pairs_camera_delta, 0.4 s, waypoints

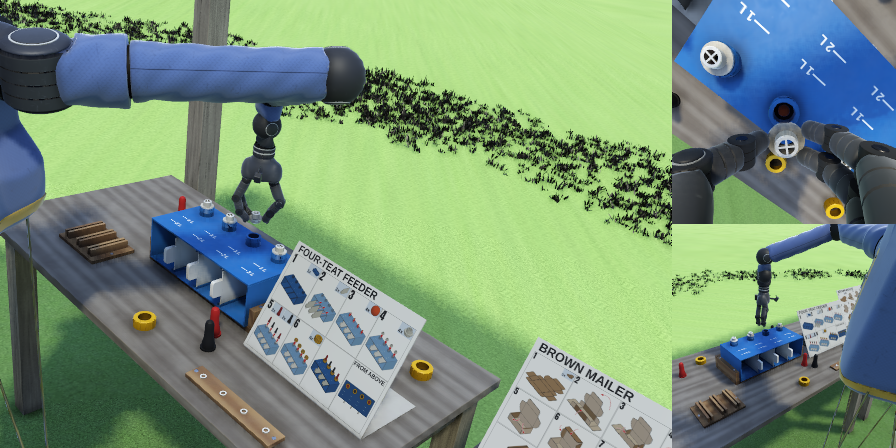R -220 -27 1999, -15 89 43, -98 -19 5, 30, tips 0 -27 176, 15 27 178, -15 25 178. Base. Camera 1093, 14 -89 -43

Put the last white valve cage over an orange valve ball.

position x=+1 y=+2 z=+0 rotation rx=+0.0 ry=+0.1 rz=-0.2 grip=-15 thumb thumb_x=+0 thumb_y=+9 thumb_z=-2 index index_x=+0 index_y=-7 index_z=-2 middle middle_x=+0 middle_y=-7 middle_z=-2 | base forward=+0 left=+0 turn_left=+0.0
